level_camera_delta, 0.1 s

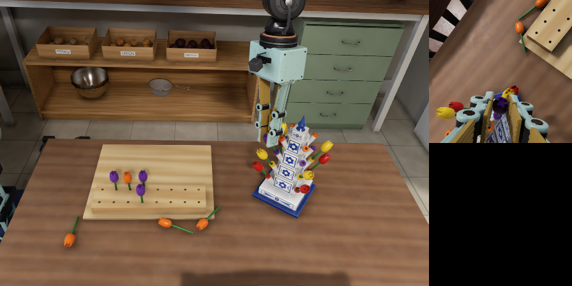R 174 630 747, 2 97 -25, -53 22 82, 23. Base. Camera 870, 3 66 75, 100 -5 0

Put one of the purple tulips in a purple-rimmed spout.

R500500500500500500511 B500500500
